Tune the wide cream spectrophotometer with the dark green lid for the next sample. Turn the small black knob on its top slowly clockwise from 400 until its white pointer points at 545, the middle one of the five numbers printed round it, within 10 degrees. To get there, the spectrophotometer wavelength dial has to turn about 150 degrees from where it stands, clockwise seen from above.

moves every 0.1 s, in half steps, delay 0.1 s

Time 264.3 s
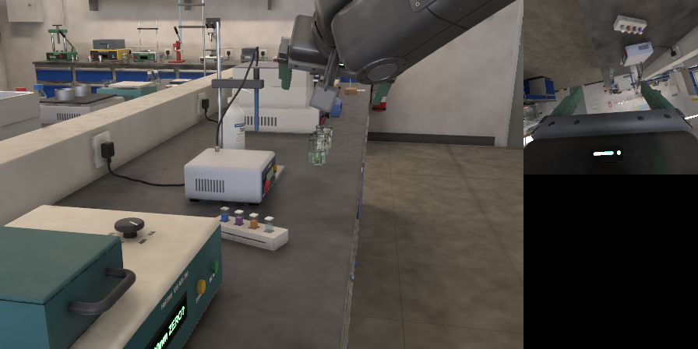C516 R525525430503554584402485513110e577448324

hold
R489502499498500501500
R470504496494500500500
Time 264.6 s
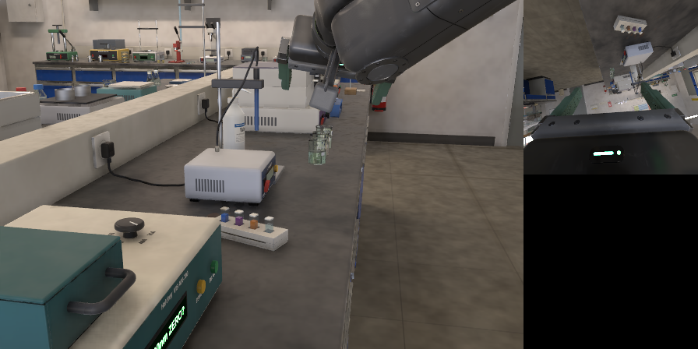C516 R525525430503554584402485513110e577448324

R447508497489500499500
R428514496484498501460
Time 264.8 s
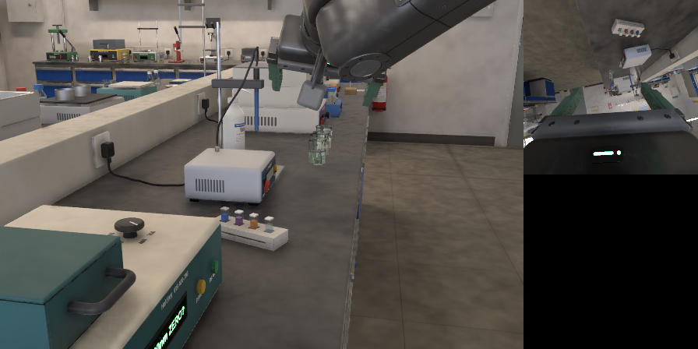C516 R522525430503556583402485513110e576448326

R415516493480498502460
R407518489477498500460
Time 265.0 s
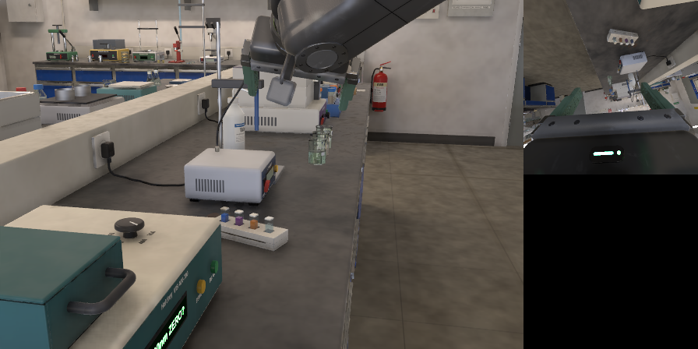C516 R514527429503561579402486514110e571448329

R403522488475498499500
R404522490475498501460
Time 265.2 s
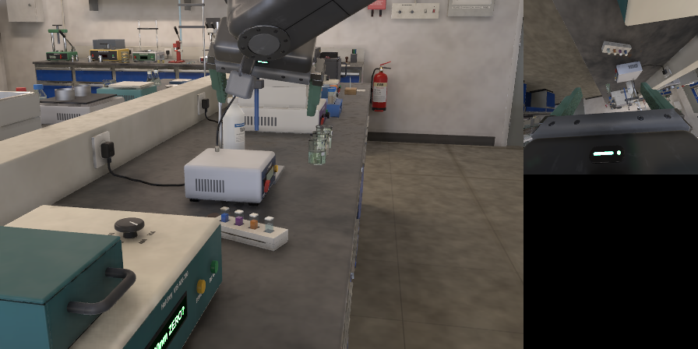C516 R504529428502567574402487514109e565449333

R405524490473498501500
R407528489471498500500
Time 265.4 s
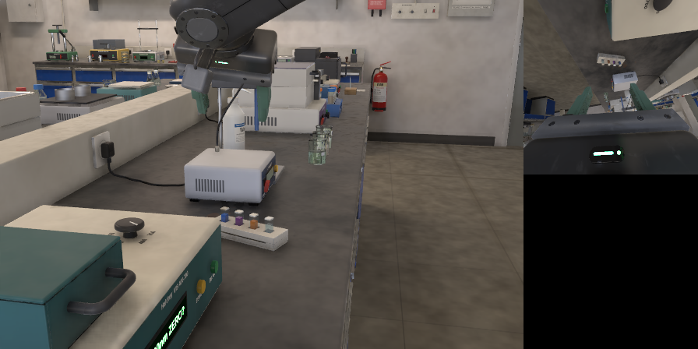C516 R490532427502576565402489515069e557450337

R409532487467496501500
R411534486465496502500
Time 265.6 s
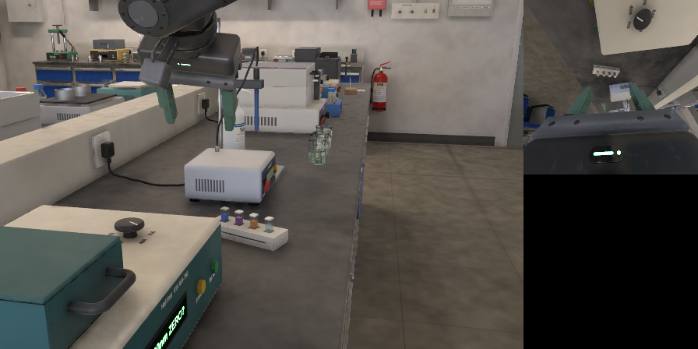C516 R482535426502581558402491516069e548453341

R415538487461496501500
R421546485456496500500
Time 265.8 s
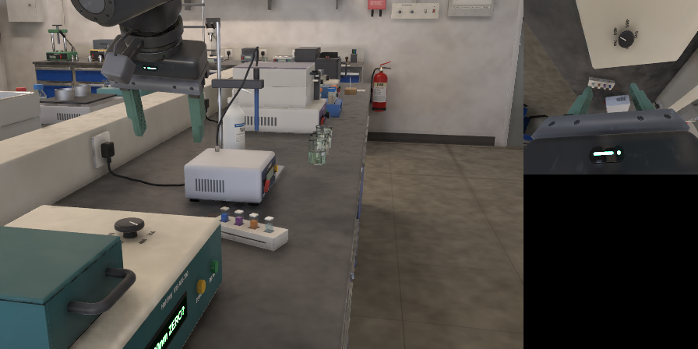C516 R469540423501590543401494515069e540456344

R435550485457498502500
R452550485457498502500
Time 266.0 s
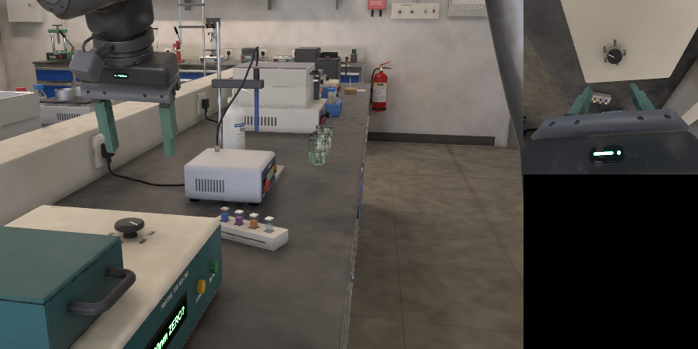C516 R462544422501595531401496515069e531461350

R473544487461496501500
R490536493469498501500
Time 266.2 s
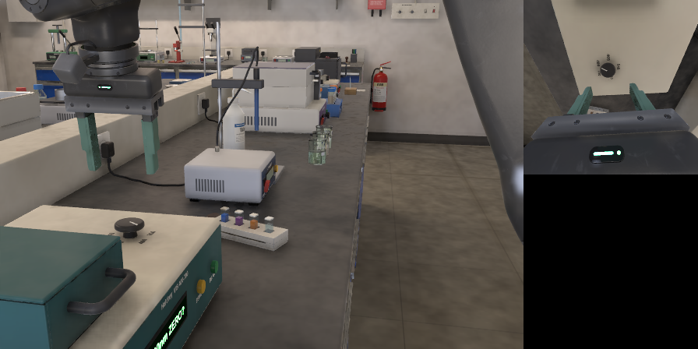C516 R456551420500599512401499514069e524466355

R496520495482498501500
R501506498
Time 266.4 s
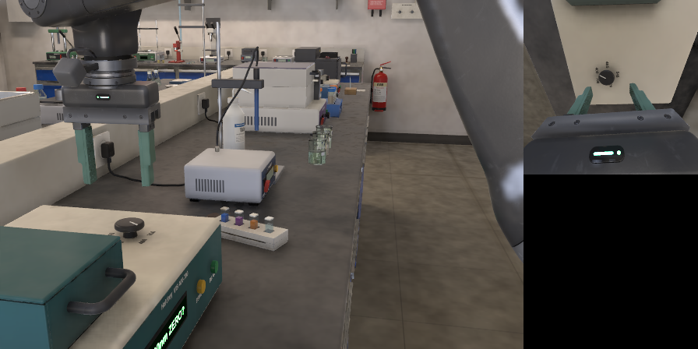C516 R455555420500600501401500514069e521469359

hold
hold
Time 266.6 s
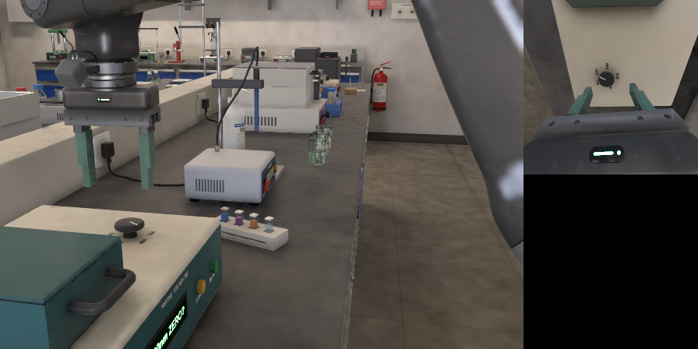C516 R455555420500600500401500513069e521470360

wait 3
R504498499
hold
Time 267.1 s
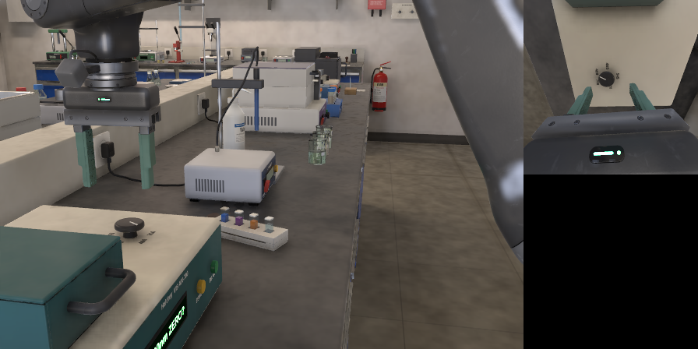C516 R455555420500600500401500513069e521470360

hold
R503502497
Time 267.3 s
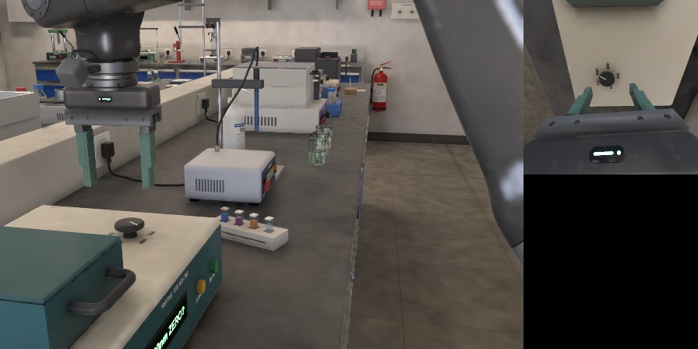C516 R455555420500600500401500513069e521469360

R508518498500502500500
R512534497
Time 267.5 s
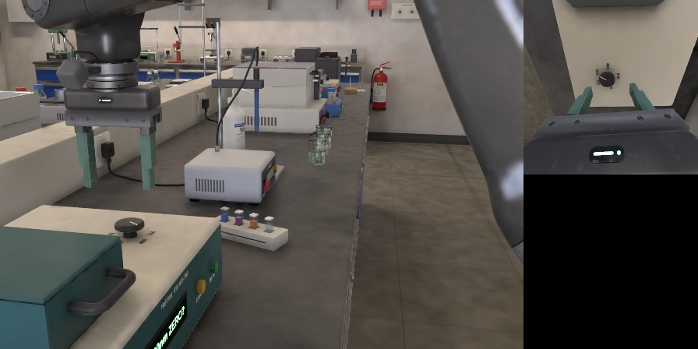C516 R455555419500600500401500513069e521469360

R514546498
R512548499
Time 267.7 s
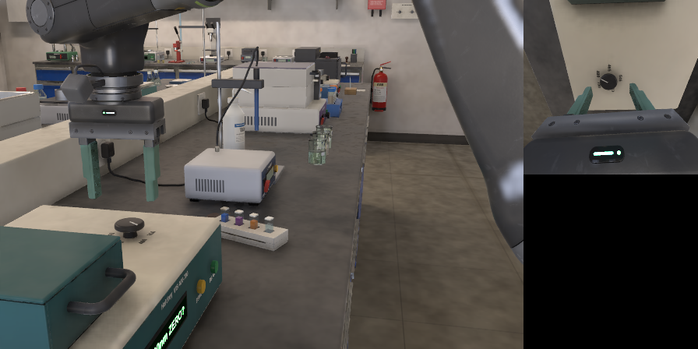C516 R456560419500600500401500514069e521470360

R508542498
R504536499
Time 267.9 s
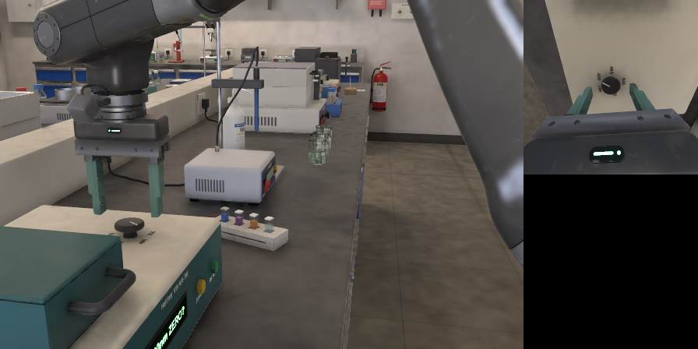C516 R457566419500600500401500514069e520470361

R502526499
R502514499
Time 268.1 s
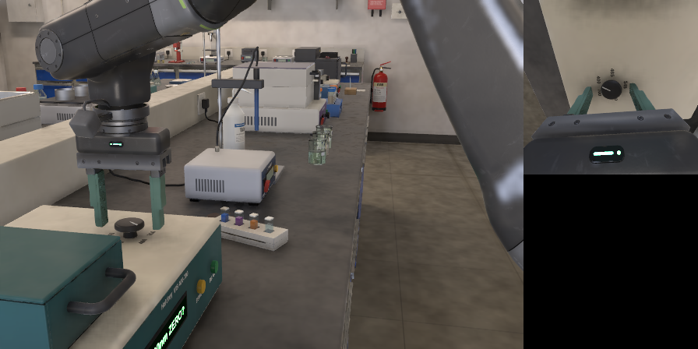C516 R458569419500600500401500514069e519471361

R501506498
hold
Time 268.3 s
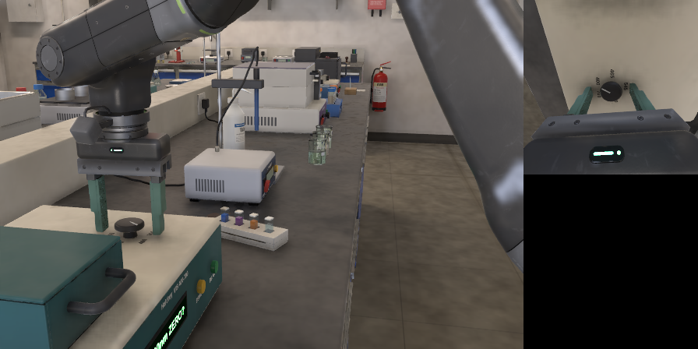C516 R458571419500600500401500514069e518472362

hold
R502498499500500500460
R502498499500500500460
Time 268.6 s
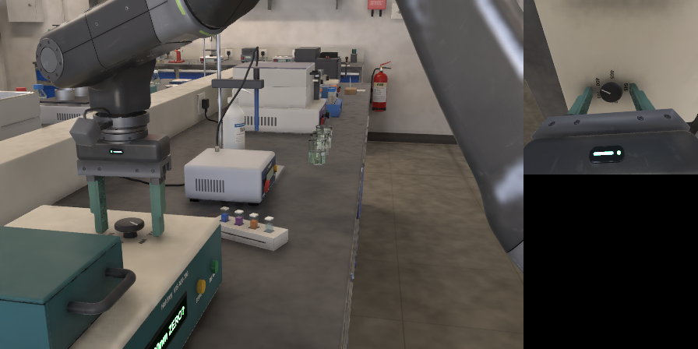C516 R457571419500600500401500514069e518472362

R502498499500500500460
R502498499500500500460
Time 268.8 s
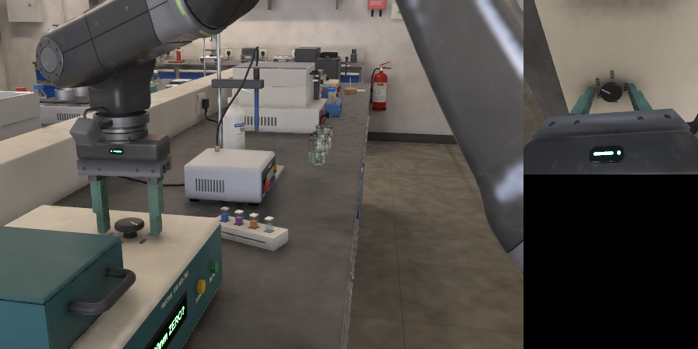C516 R457571419500600500401500514052e518472362

R502498499500500500460
hold
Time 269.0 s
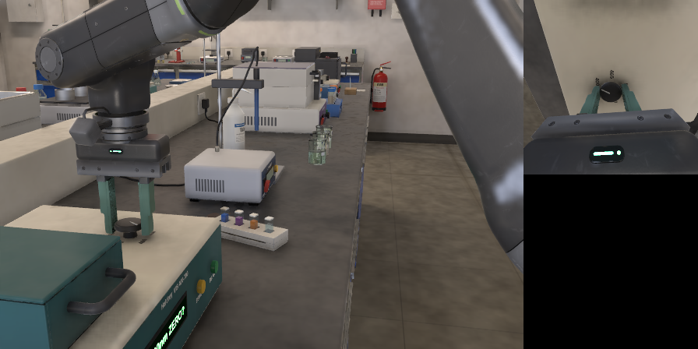C516 R457571419500600500401500514039e518472362

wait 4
R504498499500508500500
R504498499500516500500
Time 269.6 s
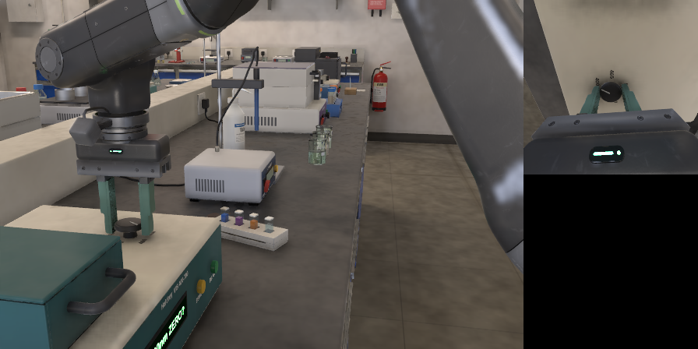C516 R457571419500600500401500515039e518472362

R504498499500526500500
R504498499500534500500
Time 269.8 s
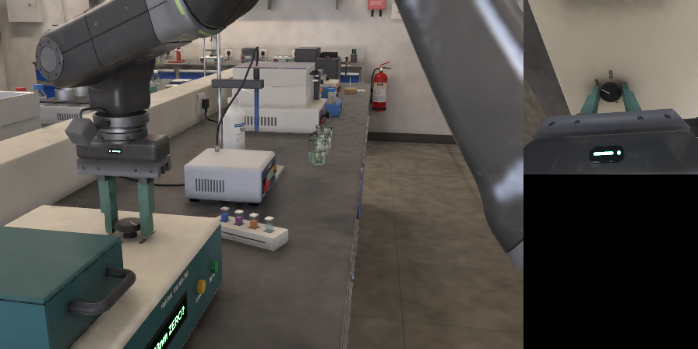C516 R457571419500600500402500522039e518472362

R504498499500536500500
R502498499500538500500
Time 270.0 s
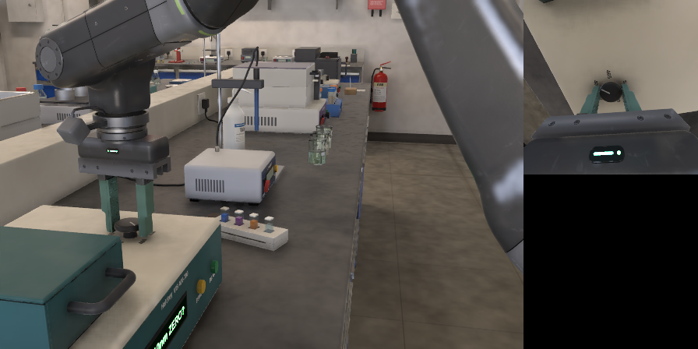C516 R457571419500600500406500535039e518472362

R502498499500538500500
R502498499500538500500
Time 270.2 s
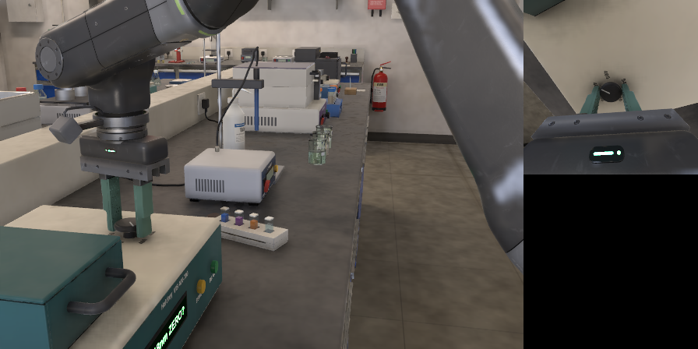C516 R457571419500600500412500548039e518472362

R502498499500538500500
R502498499500536500500
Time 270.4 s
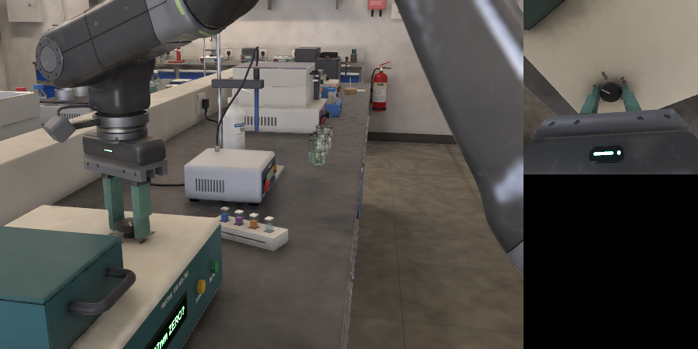C516 R457571419500600500420500561039e518472362

R502498499500536500500
R502498499500536500500
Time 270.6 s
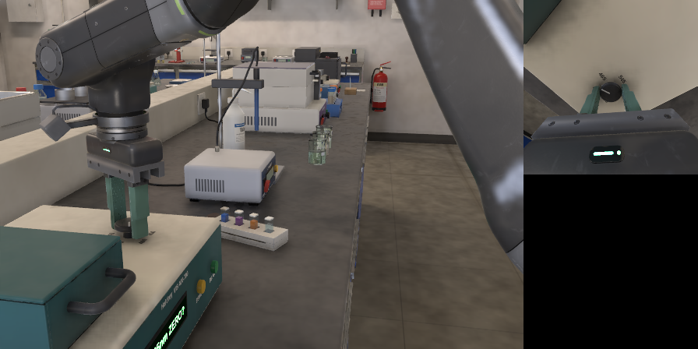C516 R457571419500600500430500571039e518472362

R502498499500536500500
R504498499500536500500
